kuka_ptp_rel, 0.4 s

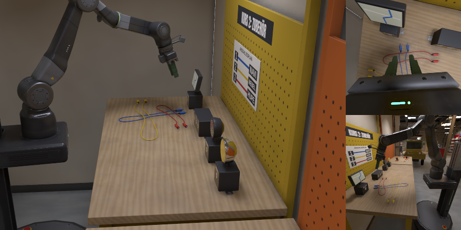R joints -22 40 67 -5 54 15, 684 170 205, 32 5 -94, 17 -99 0, 30. Torso joints 475. Base. Camera 252 -1690 744, 21 91 -37, 98 -22 1

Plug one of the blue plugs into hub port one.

PTP_REL {A1 1.83, A2 4.09, A3 -3.90, A4 0.92, A5 -0.77, A6 -2.04}
